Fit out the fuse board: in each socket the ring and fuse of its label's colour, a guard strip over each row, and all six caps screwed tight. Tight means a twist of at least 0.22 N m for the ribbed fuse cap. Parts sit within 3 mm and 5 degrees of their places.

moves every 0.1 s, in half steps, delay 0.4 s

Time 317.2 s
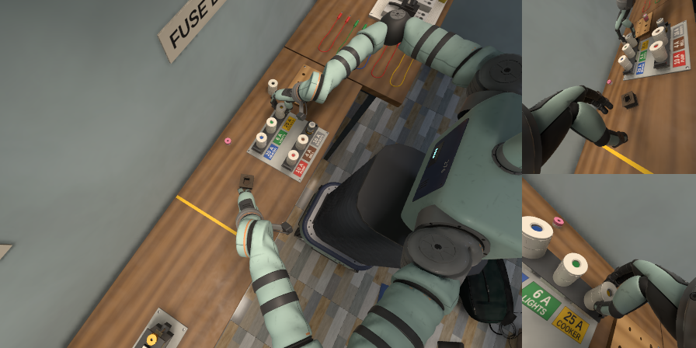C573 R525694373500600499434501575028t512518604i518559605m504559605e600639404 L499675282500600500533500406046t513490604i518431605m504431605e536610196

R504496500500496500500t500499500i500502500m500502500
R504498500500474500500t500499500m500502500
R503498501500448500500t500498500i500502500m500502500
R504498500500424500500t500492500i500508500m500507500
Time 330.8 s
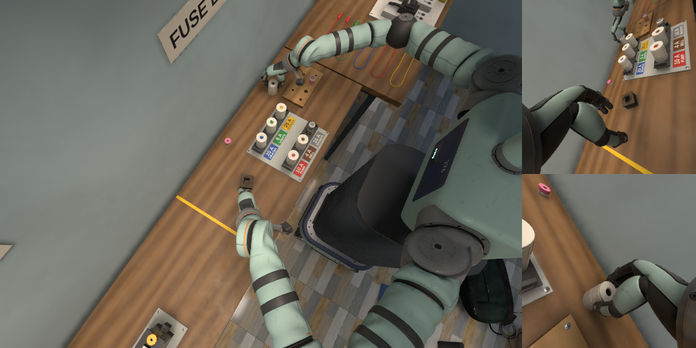C573 R519702404500600500402500521029t513518604i518560605m503559605e614646412 L499675282500600500533500406046t513490604i518431605m504431605e536610196

R508458494500464500500t502520495
R510458490500464500500
R512462484498464501500t502521494i499486496
R515466481498464501500t502523494i499485496m500492498e503486505
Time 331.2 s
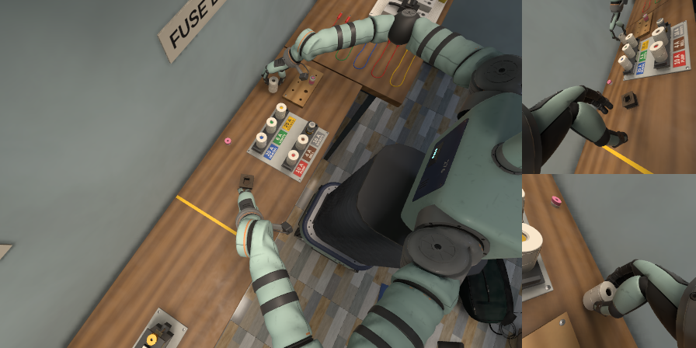C573 R519696404500600500400500504028t513518604i518559605m503558605e615643414 L499675282500600500533500406046t513490604i518431605m504431605e536610196

R518470479500464500500t502525492i499484495m500492497
R521472475500464500500
R523478472500464500500
R523482472500464500500
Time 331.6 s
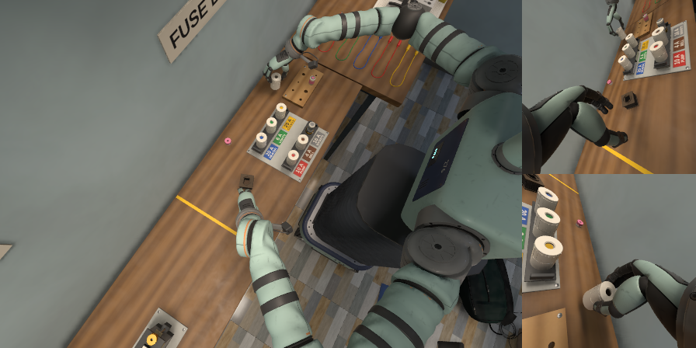C573 R521688401500600500403499476028t513518604i518559605m503558605e617639416 L499675282500600500533500406046t513490604i518431605m504431605e536611196

R524484469500464500500
R524488469500464500500
R524488469499464498500
R524488469499464498500
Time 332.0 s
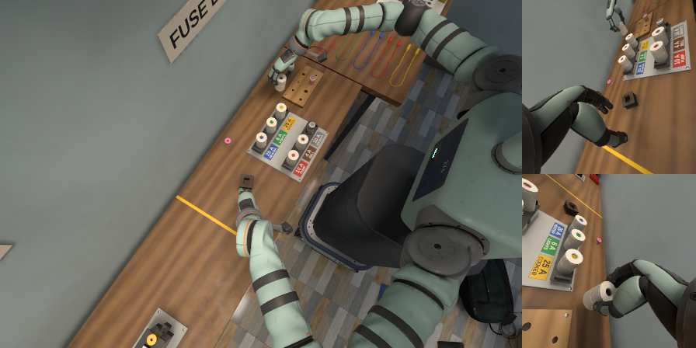C573 R526683395499600500413499450028t513518604i518559605m503558605e618639416 L499675282500600500533500406046t513490604i518431605m504431605e536611196

R524488469500464500500
R524490469500464500500
R524490469500464500500
R524490469499464498500
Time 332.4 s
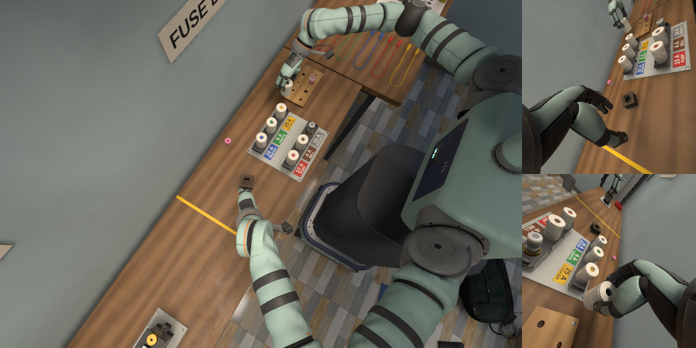C573 R531681387500600500433500426028t513518604i518559605m503558605e618639416 L499675282500600500533500406046t513490604i518431605m504431605e536611196

R526490468499464498500
R526488468500464500500
R524488469500464500500
R524490469500464500500
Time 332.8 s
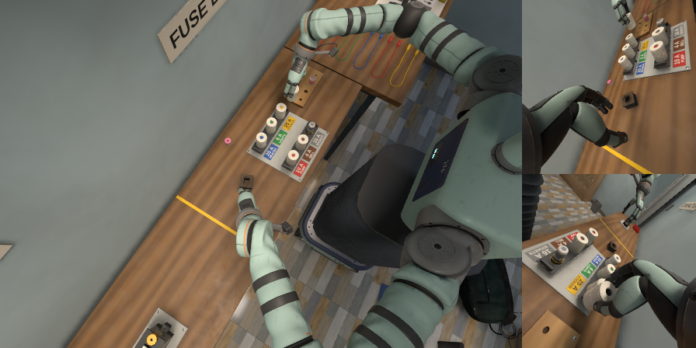C573 R536680380500600500456500410028t513518604i518559605m503558605e616640415 L499675282500600500533500406046t513490604i518431605m504431605e536611196

R524490469500464500500
R524490469500464500500
R524490469499464498500
R526488468499464498500
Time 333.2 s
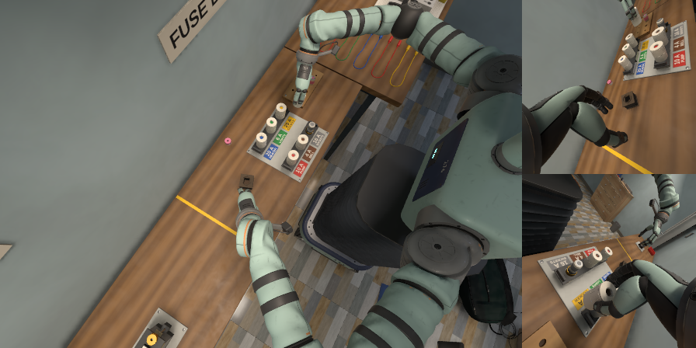C573 R541678374499600500479500402028t513518604i518559605m503558605e614639414 L499675282500600500533500406046t513490604i518431605m504431605e536611196

R526488468500464500500
R524490469500464500500
R524490469500464500500
R525494471500464500500
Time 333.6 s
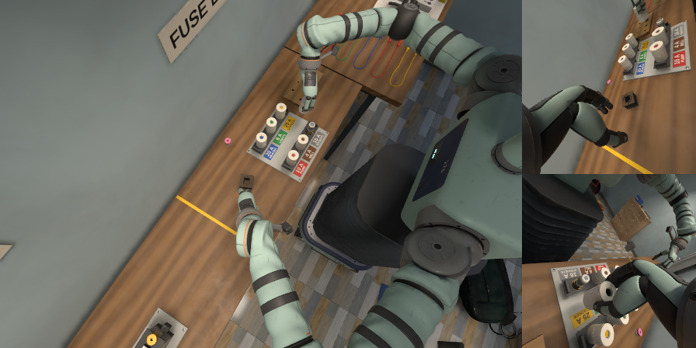C573 R546676367500600500507500400028t513518604i518559605m503558605e610639412 L499675282500600500533500406046t513490604i518431605m504431605e536611196

R519506476500466500500
R514518484500470500500
R508520494499482498500
R504516498
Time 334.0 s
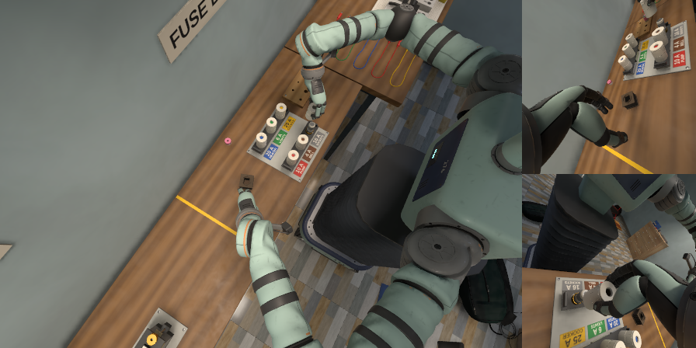C573 R551675359499600500537500407028t513518604i518559605m503558605e606638410 L499675282500600500533500406046t513490604i518431605m504431605e536611196

R503514501
R503510501
R504504500
hold
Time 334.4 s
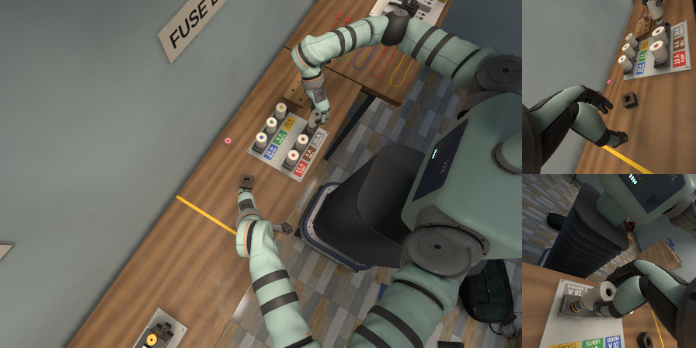C573 R552680358500600499547499412028t513518604i518559605m503558605e604640407 L499675282500600500533500406046t513490604i518431605m504431605e536611196

R503498501
hold
hold
R503508501501500502500
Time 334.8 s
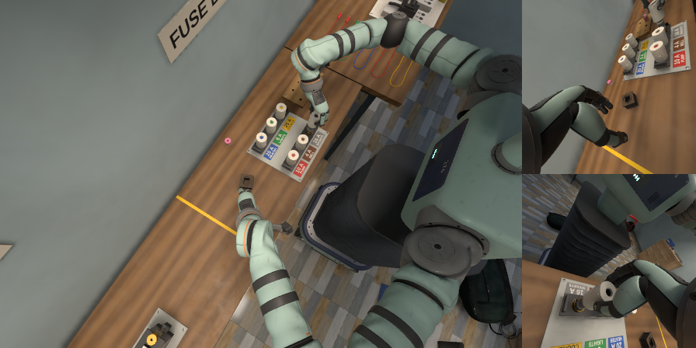C573 R552681358500600499547499412028t513518604i518559605m503558605e604641407 L499675282500600500533500406046t513490604i518431605m504431605e536611196

R503520501
R503530501
R503538501
R503536501
R503526501
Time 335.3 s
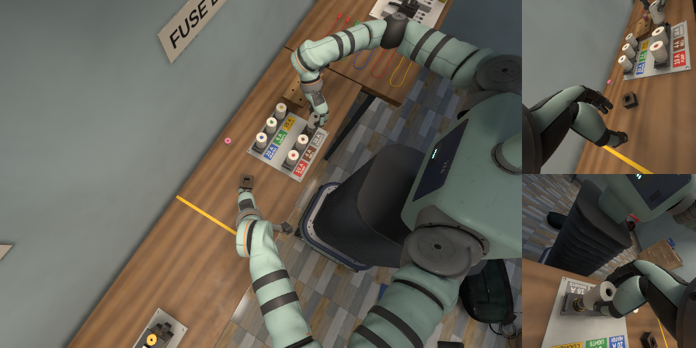C573 R552685358500600500547500412028t513518604i518559605m503558605e604643407 L499675282500600500533500406046t513490604i518431605m504431605e536611196

R502516499
R502510499
hold
hold
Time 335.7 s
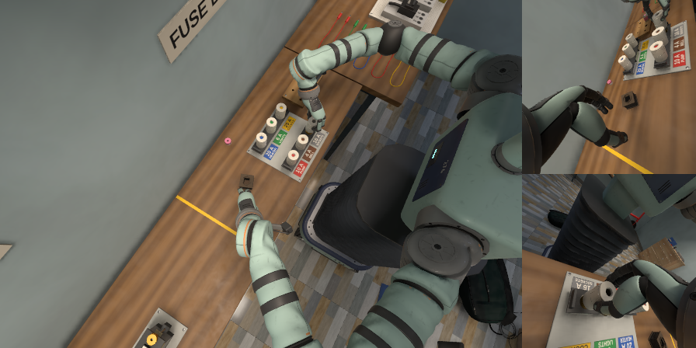C573 R552692358500600500547500412028t513518604i518559605m503558605e605648406 L499675282500600500533500406046t513490604i518431605m504431605e536611196

R503500501500508500500
R503500501500518500500
R503500501500540500500
R503500501500564500500
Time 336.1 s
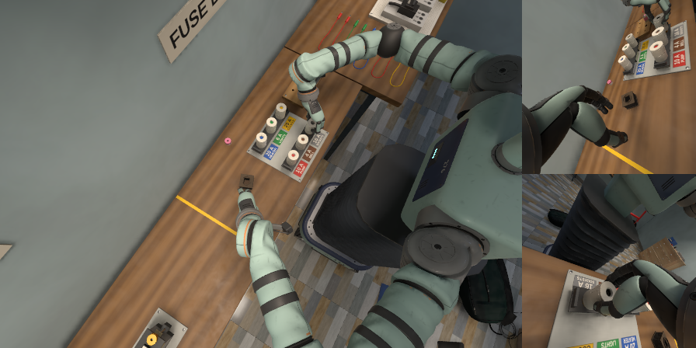C573 R552693358500600500547500412028t512518604i518559605m503558605e605648405 L499675282500600500533500406046t513490604i518431605m504431605e536611196

R503500501500586500500
R501500502500602500500
R501500502498610501500t504525492i499484495
R501500502499610503500
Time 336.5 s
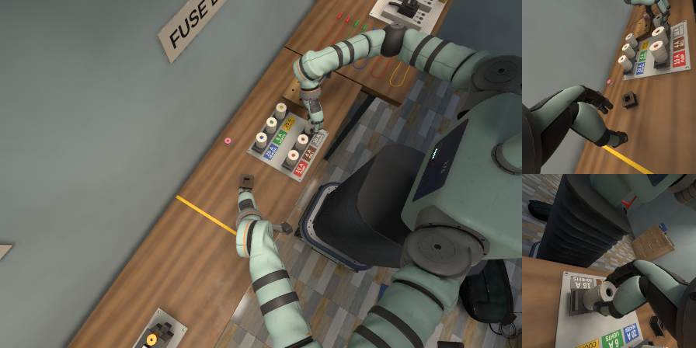C573 R552693358500600500511500401028t512518604i518559605m503558605e611650409 L499675282500600500533500406046t513490604i518431605m504431605e536611196

R503500501499610503500
R503500501498610501500e529516503
R503500501498610501500
R503500501500610500500
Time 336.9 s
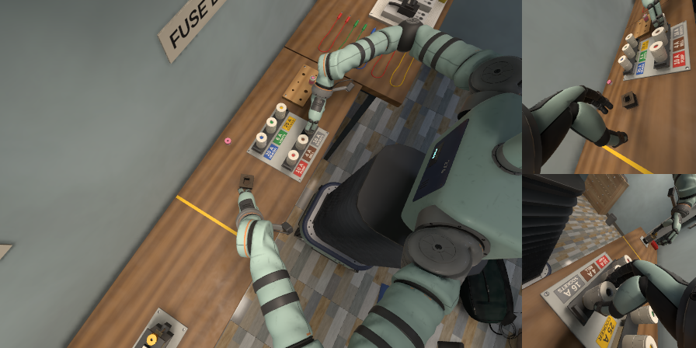C573 R552693358500600501443501418028t512518604i518559605m503558605e625651416 L499675282500600500533500406046t513490604i518431605m504431605e536611196

R503500501500610500500
R501500502501610502500
R501500502501600502500
R501500502501586502500t502519495i499487496m501494498
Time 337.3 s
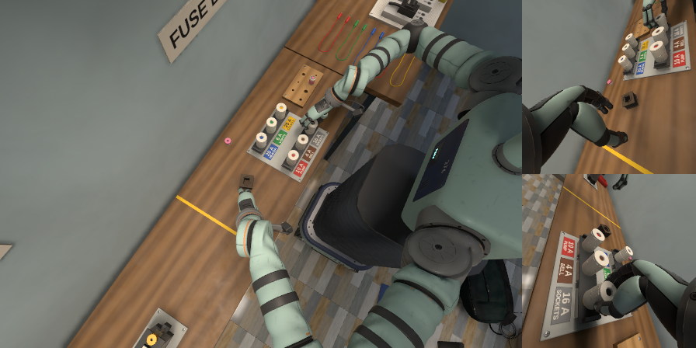C573 R552693358501600500400501496028t513519604i518559605m503559605e627656414 L499675282500600500533500406046t513490604i518431605m504431605e536611196

R501498502501556502500t501507499i500496499m500498500
R500498500503528501500t500499500i500501500m500501500
R503498501502506499500i500502500m500502500
R503498501500488500500t501499500i500503500m500502500
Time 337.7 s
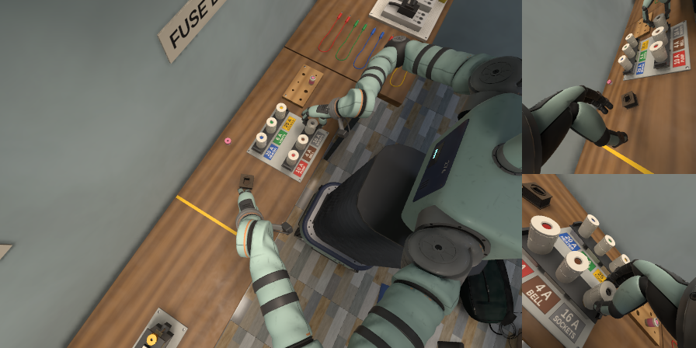C573 R552694358500600499418501557028t513518604i518559605m503558605e615663405 L499675282500600500533500406046t513490604i518431605m504431605e536611196

R503500501500462500500t501499500i500503500m500503500
R503498501500436500500t500495500i500506500m500506500
R504498500500412500500t500493499i500506500m500508500
R504496500498396501500t500495500
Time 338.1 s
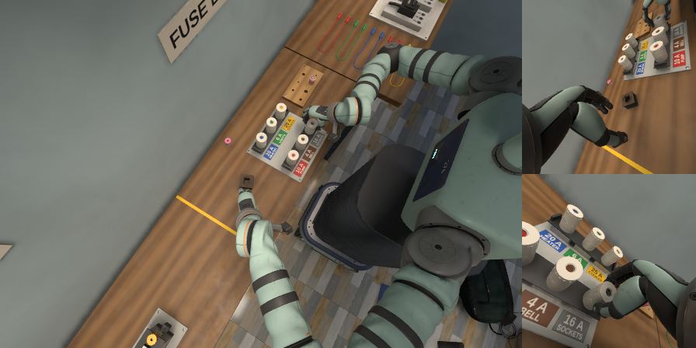C573 R552694358500600500422500563032t513515604i518561605m503560605e614663403 L499675282500600500533500406046t513490604i518431605m504431605e536611196

R503496501498392501500t500498500
R503496501498390501500i499501500
R502496499498390501500
R500494500496392502500e490474507
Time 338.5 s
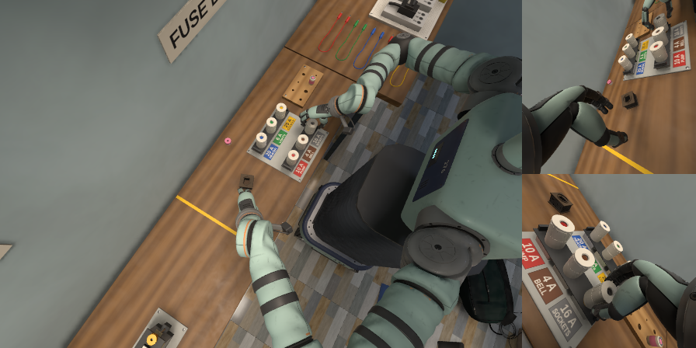C573 R552694358501600500400501495046t513509604i518568605m503568605e624658412 L499675282500600500533500406046t513490604i518431605m504431605e536611196

R501494502498392501500
R503496501498390501500
R502496499497390499500
R502496499497392499500t500503500i500497500m500498500
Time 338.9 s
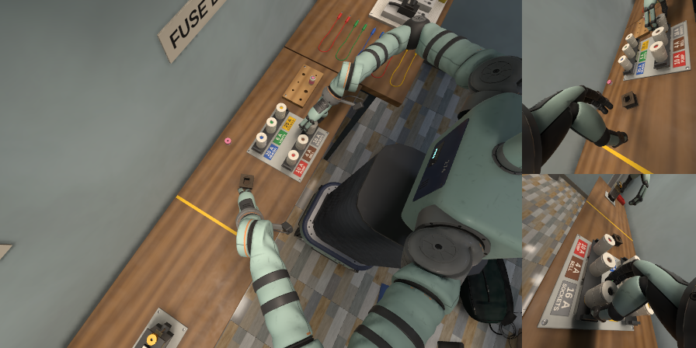C573 R552694358501600501429501430046t513510604i517568605m503569605e627651417 L499675282500600500533500406046t513490604i518431605m504431605e536611196

R503496501500400500500t500506500i500495500m500495500
R503496501501416502500
R504496500500444500500t500505500i500495500m500495500
R504496500502472499500t500504500i500496500m500495500
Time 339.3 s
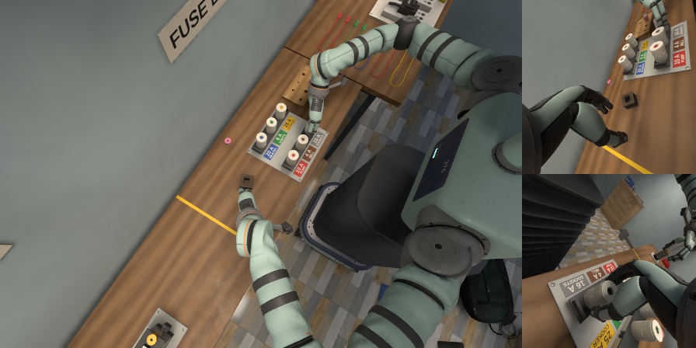C573 R552694358500600499512499401044t513511604i517567605m503568605e615649411 L499675282500600500533500406046t513490604i518431605m504431605e536611196

R503496501502496499500t500504500i500496500
R503498501500514500500t500504500i500501500m500495500
R503498501500540500500t500499500m500495500
R503498501500564500500t500504500i500497500m500499500
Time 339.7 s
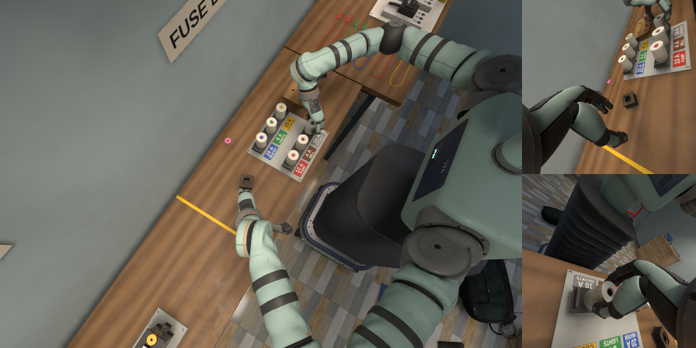C573 R552694358500600499546499411033t513516604i517562605m503562605e605646406 L499675282500600500533500406046t513490604i518431605m504431605e536610196

R504498500500586500500t502514497i500491498m500497498
R503498501500604500500t503524494i500485497m500494498e572516534
R503498501500610500500t503525492i500485496m500492497
R502498499500610500500i499484496m500490497
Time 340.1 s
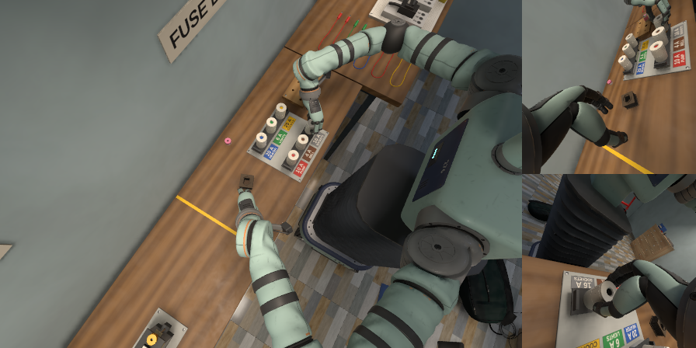C573 R552694358500600500520500402032t512516605i517562605m503560606e611648410 L499675282500600500533500406046t513490604i518431605m504431605e536610196

R502498499499610503500m501490497e544504515
R502498499499608503500
R502498499500608500500
R500498500500610500500
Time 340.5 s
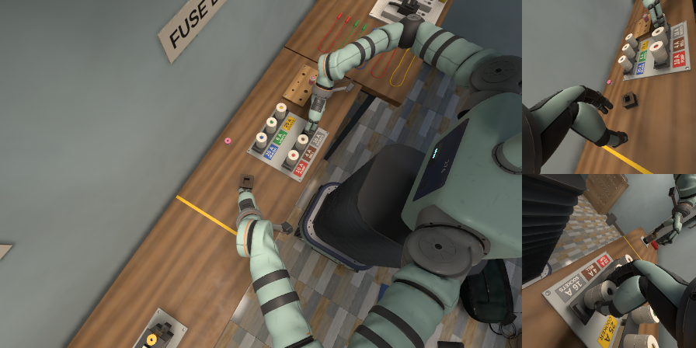C573 R552694358501600501435501424028t512520604i518560605m503560605e625649416 L499675282500600500533500406046t513490604i518431605m504431605e536610196

R500498500501610502500
R500498500501608502500
R500498500501600502500
R501496502502584499500t503518495i499488497m500493498
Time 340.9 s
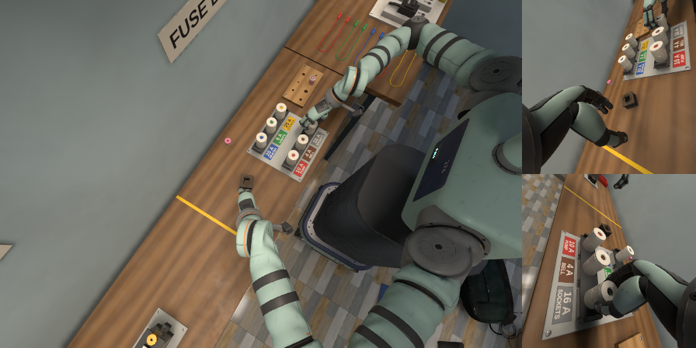C573 R552694357501600500401501486028t512519604i518560605m503560605e626653415 L499675282500600500533500406046t513490604i518431605m504431605e536611196

R500496500502556499500t501507499i500496499m500498499
R500496500503528501500t500499500i500501500m500501500
R503496501503504501500i500502500m500502500
R503496501502486499500t501499500i500503500m500502500
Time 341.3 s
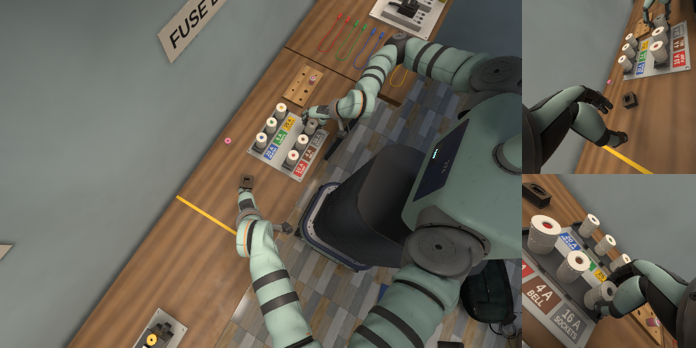C573 R552694358500600499418501557028t512518604i518559605m503559605e614661405 L499675282500600500533500406046t513490604i518431605m504431605e536611196

R503498501499462498500t501499500i500503500m500503500
R504498500500436500500t501495500i500506500m500506500
R505498502500412500500t500493500i500506500m500506500
R504498500500396500500t500494500m500505500
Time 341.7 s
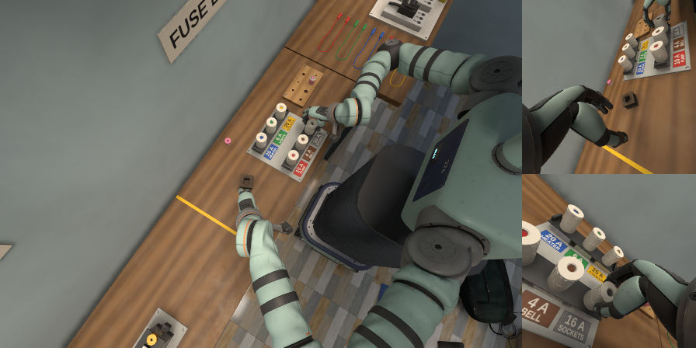C573 R552694358500600500422500563033t512516604i518561605m503561605e613661404 L499675282500600500533500406046t513490604i518431605m504431605e536611196

R503496501498390501500t500498500
R503496501498390501500
R503496501498390501500
R501496502498390501500e490472507
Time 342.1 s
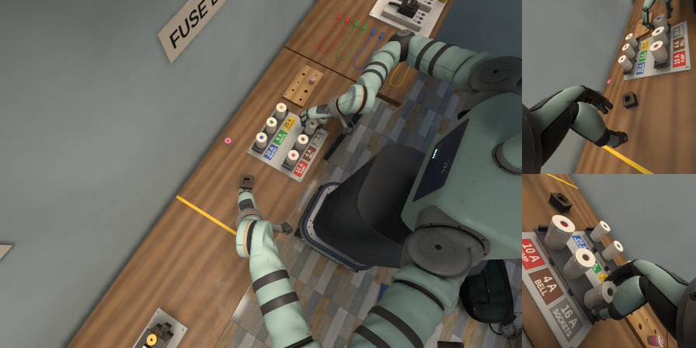C573 R552694357501600500400501495046t512509605i518568605m503568605e624657413 L499675282500600500533500406046t513490604i518431605m504431605e536611196

R501496502498392501500
R503496501498390501500
R503496501497390499500
R502496499497392499500t500504500i499497500m500497500
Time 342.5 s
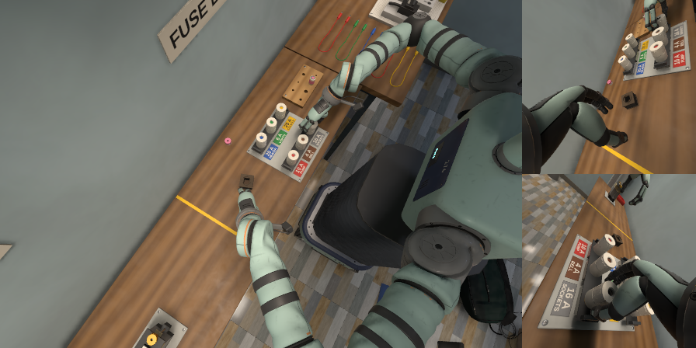C573 R552694358500600501436501423046t512510604i518568605m503569605e627648417 L499675282500600500533500406046t513490604i518431605m504431605e536611196

R502496499500402500500t500506500i499495500m500495500
R503496501500416500500
R503496501500442500500t500505500i500495500m500495500
R503496501502472499500t500504500i500495500m500495500
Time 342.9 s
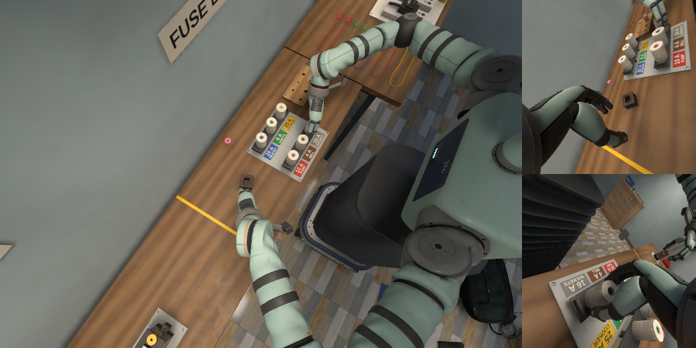C573 R552694358500600499503499400045t512510605i518568605m503568605e614647412 L499675282500600500533500406046t513490604i518431605m504431605e536611196

R504498500502490499500t500504500m500495500
Rt500499500i500501500m500495500
Rt500504500i500498500m500499500
Rt501514497i500492498m501497499
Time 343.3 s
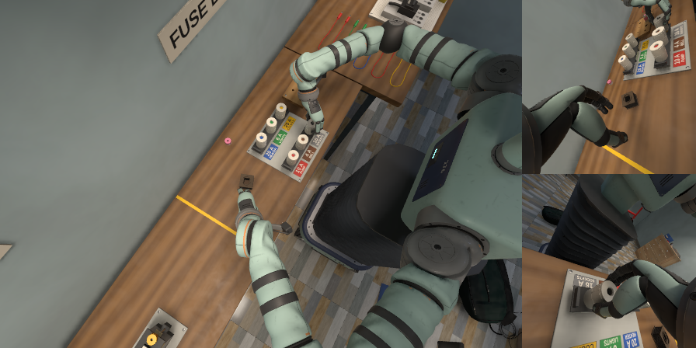C573 R552694358500600499547499412032t512516605i517562605m503561605e605645406 L499675282500600500533500406046t513490604i518431605m504431605e536610196

Rt502519495i500488497m501495498
hold
R503496501500504500500t501518495i500488497m500493498
R503496501500510500500
R503496501500526500500
R503496501500552500500t502519495i499488497
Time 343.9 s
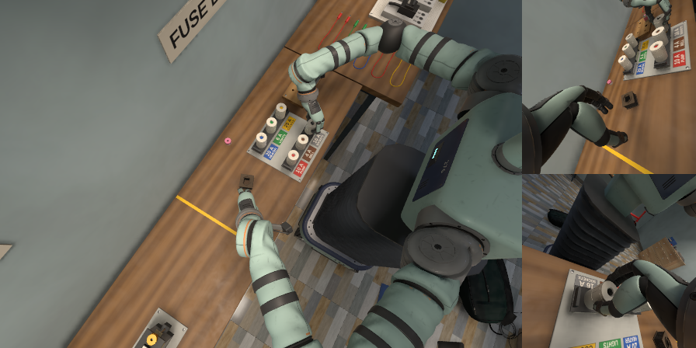C573 R552694358500600500547500412029t513519604i518560605m504560605e605645406 L499675282500600500533500406046t513490604i518431605m504431605e536610196

R504498498501576502500i499487497m500492498
R502498499501596502500t502521495
R503498501500606500500t502522493i499486496m500491497
R503498501498608501500t502525492i499485496e562500528
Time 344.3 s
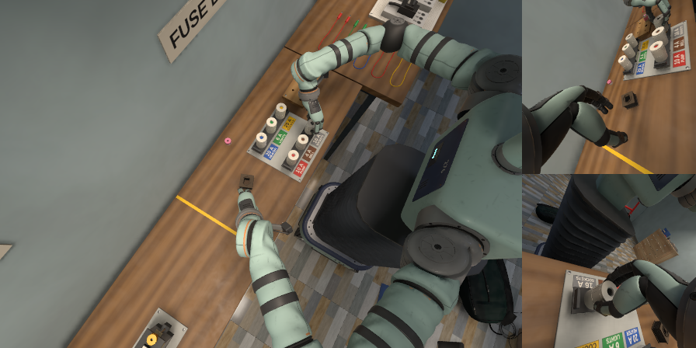C573 R552694358500600500526500404029t512519604i519560605m503560605e609646409 L499675282500600500533500406046t513490604i518431605m504431605e536610196

R502498499498608501500
R502498499500608500500t503524492e530506509
R502500499500608500500i498485496
R500498500500610500500
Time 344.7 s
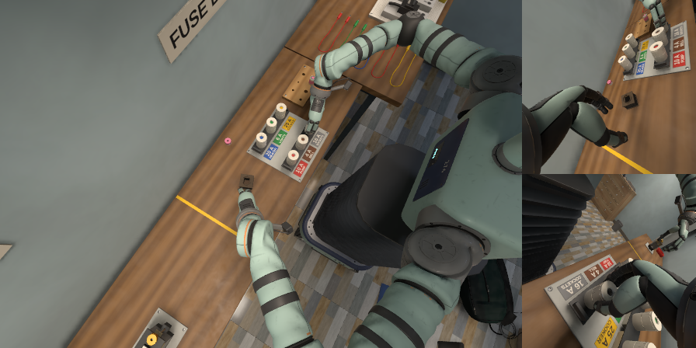C573 R552694358500600500451501413028t512519604i519560605m503560605e624647416 L499675282500600500533500406046t513490604i518431605m504431605e536610196

R500498500500610500500
R498498501501610502500
R499498503503604501500
R501498502503594501500
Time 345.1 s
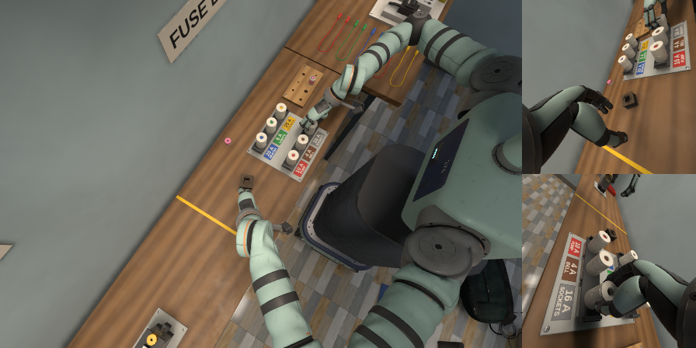C573 R552694357501600499401501487028t513519604i518560605m503560605e627650416 L499675282500600500533500406046t513490604i518431605m504431605e536611196

R501496502503570501500t501513497i500492498m501495499
R501496502502540499500t499500500i500499500m500500501
R501496502t500499500i500501500m500501500
R501496502504496498500t501499500i500502500m500502500
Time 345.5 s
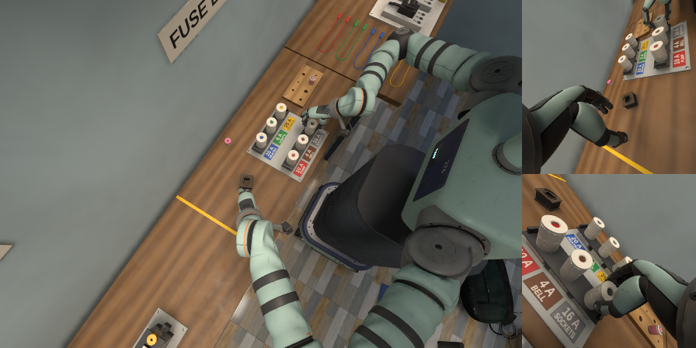C573 R552694357499600499418500557028t513519604i518560605m503560605e615658407 L499675282500600500533500406046t513490604i518431605m504431605e536611196

R503498501502474499500t501499500i500503500m500503500
R504498500500448500500t501499500i500503500m500503500
R504498500500424500500t500493500i500508500m500507500
R504498503500404500500t500494500i500506500
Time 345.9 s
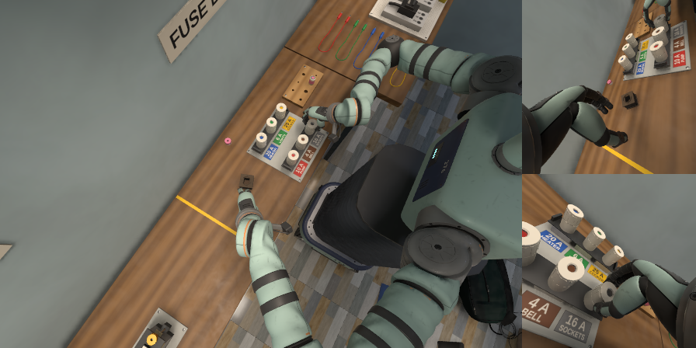C573 R552694357500600499424500565032t512516605i518561605m503561605e611659405 L499675282500600500533500406046t513490604i518431605m504431605e536611196

R504498503500392500500
R503496501500390500500t500499500
R504496500498390501500
R503496501498390501500
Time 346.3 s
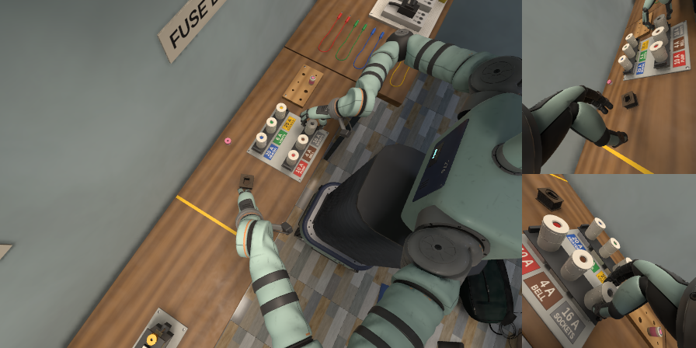C573 R552695357501600500400501506045t513510605i518568605m503568606e622656412 L499675282500600500533500406046t513490604i518431605m504431605e536611196

R499496503498392501500
R499496503498392501500e461498487
R503496501497390499500
R504496500497390499500
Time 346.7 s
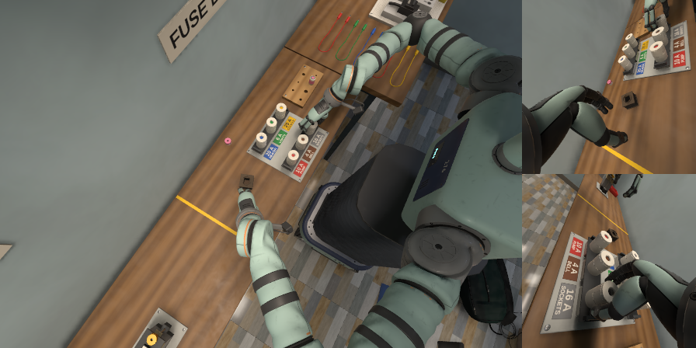C573 R552695357500600501422501438046t513510605i518568605m503569606e627646418 L499675282500600500533500406046t513490604i518431605m504431605e536611196

R502494499498396501500t500505500i500495500m500495500
R502496499500406500500
R502496499502428499500t500505500i500495500m500494500
R503496501502458499500t500505500i500495500m500494500
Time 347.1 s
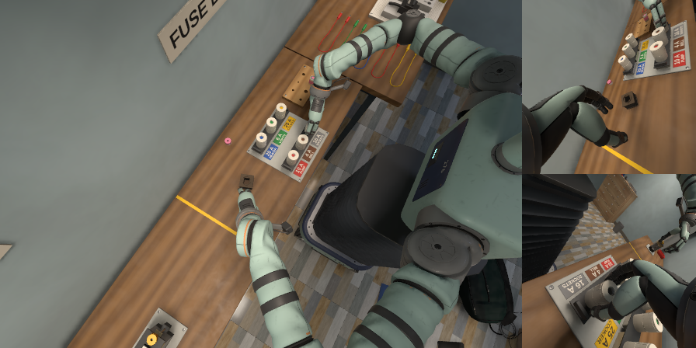C573 R552695358500600500493500400046t513510605i518568605m503569606e616646414 L499675282500600500533500406046t513490604i518431605m504431605e536611196

Rt500504500i500495500m500494500
R503498501501504502500t500504500i500495500m500494500
R503498501501526502500t500501500i500499500m500499500
R503498501500552500500t501510498i500494499m501497499
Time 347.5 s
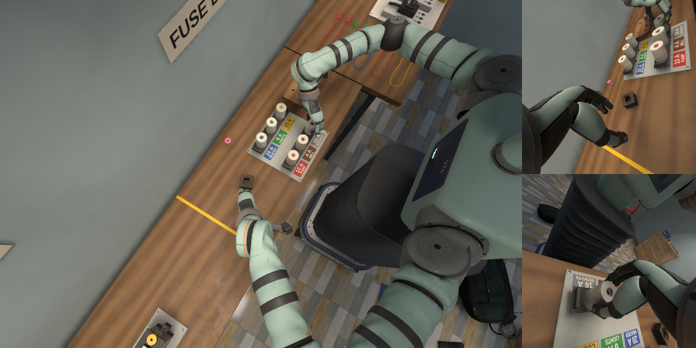C573 R552694358500600499546499411033t513516605i518562605m503561606e605644407 L499675282500600500533500406046t513490604i518431605m504431605e536611196

R503498501500578500500t502519495i499489497m501494497
R503498501500596500500t503525492i499485495m500491496
R503498501500606500500
R502498499500608500500t502524493i499484496m500490497
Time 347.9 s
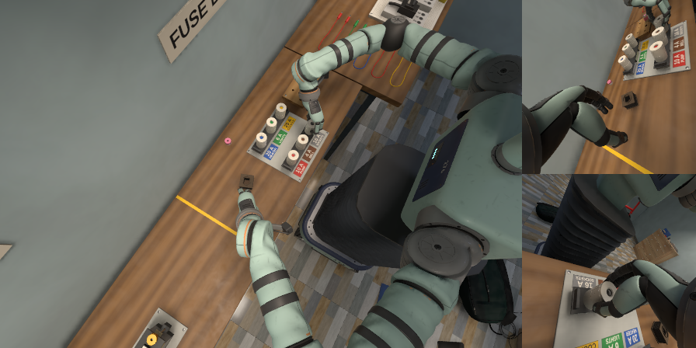C573 R552694358500600500527500404031t512516605i518560605m503560606e609645409 L499675282500600500533500406046t513490604i518431605m504431605e536611196

R502498499498608501500
R502498499498608501500e532504510
R502500499500608500500
R500498500500610500500
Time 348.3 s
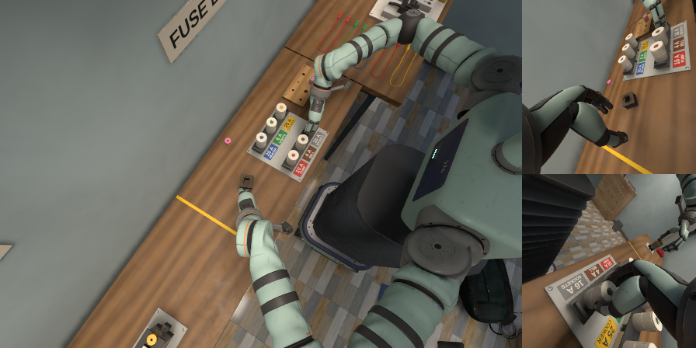C573 R552695358501600501443501418028t513519604i518560605m503560605e623645417 L499675282500600500533500406046t513490604i518431605m504431605e536611196

R500498500501610502500
R501498502501610502500
R501498502501604502500
R501498502503594501500
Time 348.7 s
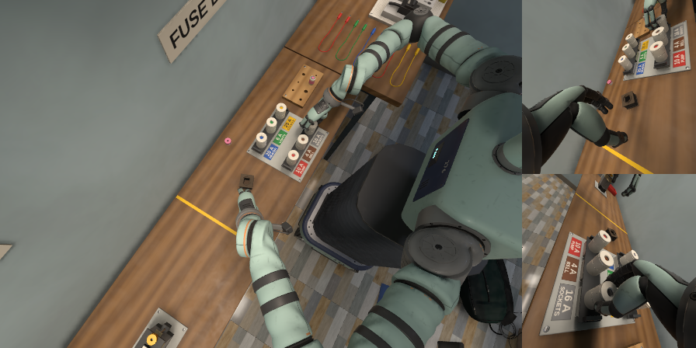C573 R552695357501600499401501487028t512518604i518559605m503559605e626648417 L499675282500600500533500406046t513490604i518431605m504431605e536611196

R501496502503572501500t502513497i499492498m500495499
R501496502503540501500t500501500i500501500m500501500
Rt500499500
R503498501502496499500t500499500i500502500m500502500
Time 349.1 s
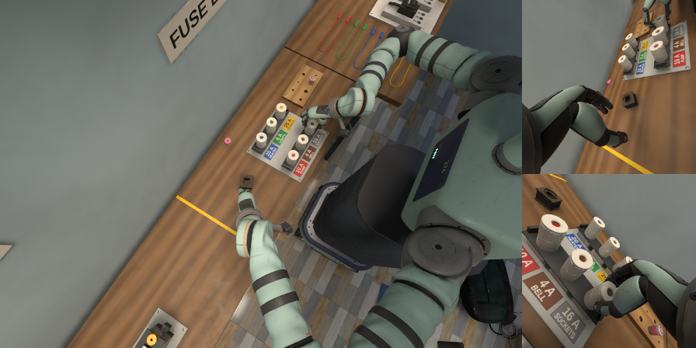C573 R552695357500600499414501552028t512518604i518559605m503559605e614656408 L499675282500600500533500406046t513490604i518431605m504431605e536611196

R503498501501474497500t501499500i500502500m500502500
R503498501502448499500t501498500i500503500m500503500
R503498501500424500500t500493500i500508500m500508500
R504498500500404500500i500507500
